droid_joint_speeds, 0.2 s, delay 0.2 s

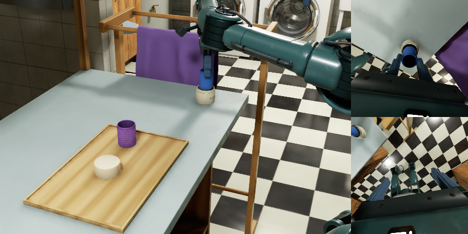R joints 140 38 -109 101 -50 97 -121, 386 -157 326, 0 0 -100, 0 -100 0, 110. L joints 97 16 -99 60 -80 88 -88, 583 106 107, -1 0 -100, 76 -65 -1, 40. Torso joints 369. Base. Camera -340 1045 633, 67 -58 -47, -66 -75 0

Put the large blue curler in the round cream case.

[0.00, 0.00, 0.00, 0.00, 0.00, 0.00, 0.00, 0.00, -0.12, -0.01, -0.04, -0.01, -0.06, -0.12, 0.00, 0.72, 0.000, 0.000, 0.000, 0.00]
